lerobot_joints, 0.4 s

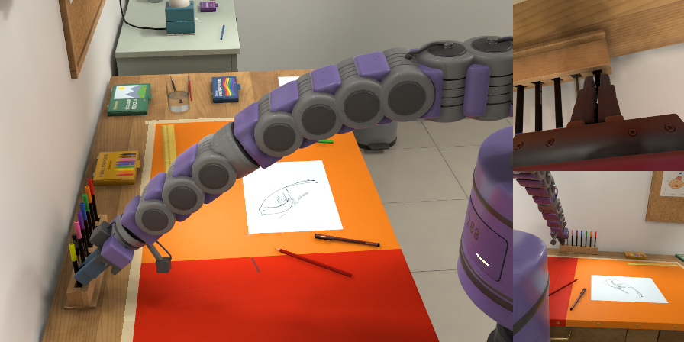R joints 8 31 1 8 3 3 -3, 873 -137 823, 70 -11 -71, 16 99 0, 8. Torso joints 142. Base. Camera 718 873 1651, -14 -84 -53, -99 17 0
{"j1.pos": 8.0, "j2.pos": 31.2, "j3.pos": 0.8, "j4.pos": 8.0, "j5.pos": 2.6, "j6.pos": 3.1, "j7.pos": -2.7, "grip.pos": 8, "t1.pos": 142.3, "forward.pos": 0.0, "left.pos": 0.0, "turn_left.pos": 0.0}

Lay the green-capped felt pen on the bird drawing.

{"j1.pos": 8.1, "j2.pos": 31.2, "j3.pos": 0.8, "j4.pos": 7.9, "j5.pos": 2.6, "j6.pos": 3.2, "j7.pos": -2.7, "grip.pos": 21, "t1.pos": 142.3, "forward.pos": 0.0, "left.pos": -0.1, "turn_left.pos": 0.0}
